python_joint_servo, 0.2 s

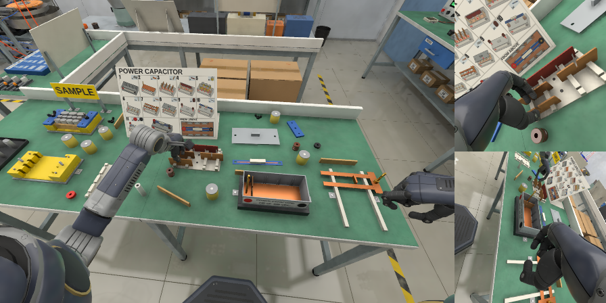R joints 94 61 -61 101 99 -105 -59, 333 -377 208, 0 0 -100, 41 91 0, 13, tips 17 27 106, 17 66 108, 6 44 74, -10 40 66, -22 40 59. L joints 54 39 -67 94 24 -73 20, 548 244 68, 0 0 -100, -100 -1 0, 19, tips 15 -30 124, 24 -64 125, 7 -64 125, -10 -40 66, -21 -39 59. Torso joints 590. Base. Head 6 50. Camera 109 8 647, 64 7 -77, 11 -99 0
right.servo_j([1.646, 1.060, -1.064, 1.762, 1.733, -1.837, -1.038])
right.gripper.move(0.013)
right.move_thumb(0.017, 0.027, 0.106)
right.move_index(0.017, 0.066, 0.108)
right.move_middle(0.006, 0.044, 0.074)
right.move_ring(-0.010, 0.040, 0.066)
right.move_little(-0.022, 0.040, 0.059)
left.servo_j([0.935, 0.673, -1.163, 1.638, 0.418, -1.269, 0.356])
left.gripper.move(0.019)
left.move_thumb(0.015, -0.030, 0.124)
left.move_index(0.024, -0.064, 0.125)
left.move_middle(0.007, -0.064, 0.125)
left.move_ring(-0.010, -0.040, 0.066)
left.move_little(-0.021, -0.039, 0.059)
torso.move(0.590)
base.move(0.000, 0.000, 0.000)
head.move(0.110, 0.874)

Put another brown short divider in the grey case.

right.move_thumb(0.018, 0.027, 0.106)
right.move_index(0.018, 0.066, 0.107)
right.move_ring(-0.010, 0.040, 0.065)
right.move_little(-0.021, 0.040, 0.059)
left.servo_j([0.948, 0.644, -1.176, 1.620, 0.401, -1.235, 0.342])
left.gripper.move(0.012)
left.move_thumb(0.015, -0.033, 0.124)
left.move_index(0.024, -0.061, 0.125)
left.move_middle(0.007, -0.059, 0.125)
left.move_little(-0.021, -0.039, 0.060)
